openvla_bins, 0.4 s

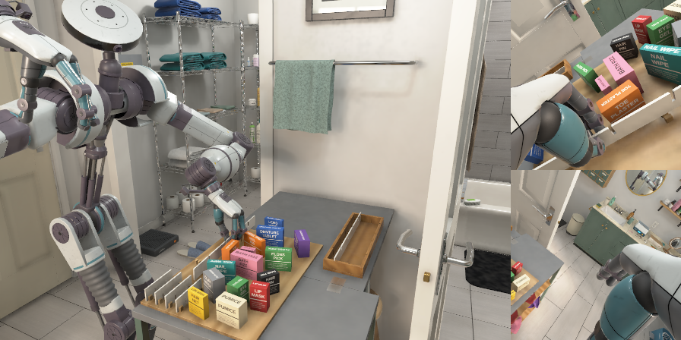R -352 -96 666, 1 95 30, 95 8 -31, 119, tips 21 -14 152, 30 130 154, 6 130 155. L -87 235 1301, 5 96 27, -89 -8 46, 0, tips 21 -48 153, 33 -68 154, 9 -68 154. Base. Camera 1490, -1 -96 -29

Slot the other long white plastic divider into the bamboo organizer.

128 128 128 128 128 128 255 128 128 128 128 128 128 128 128 128 157 78 116 128 128 129 0 128 128 128 128 128 128 128 128 128 128 128 128
